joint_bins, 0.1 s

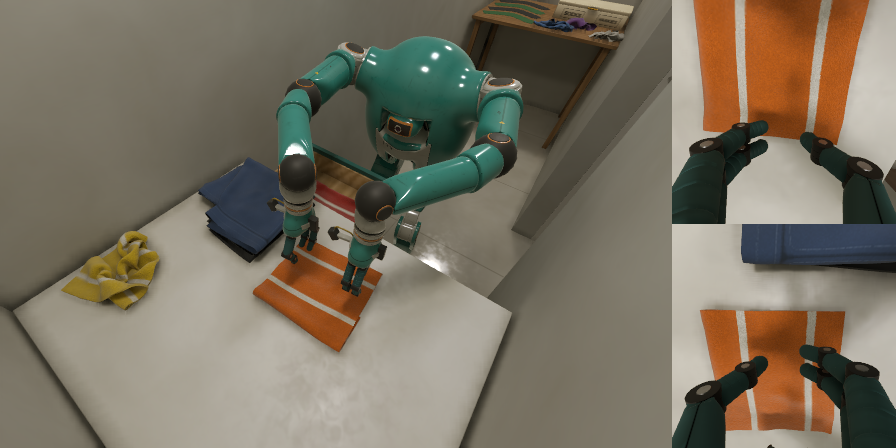R joints 122 27 -82 37 -84 87 36, 688 -57 875, 8 0 -100, -100 0 -8, 34, tips 0 -26 145, 12 25 146, -12 25 147. L joints 120 36 -79 48 -87 86 -142, 689 102 875, 10 -1 -99, -99 0 -10, 34, tips 0 26 145, 12 -25 147, -12 -25 146. Torso joints 368. Base. Camera 1037 217 1490, -58 -30 -76, -48 88 2

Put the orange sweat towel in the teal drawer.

127 121 128 113 129 128 120 69 128 128 128 128 128 128 128 128 128 127 118 128 108 129 129 116 70 128 128 128 128 128 128 128 128 128 128 128 128 128
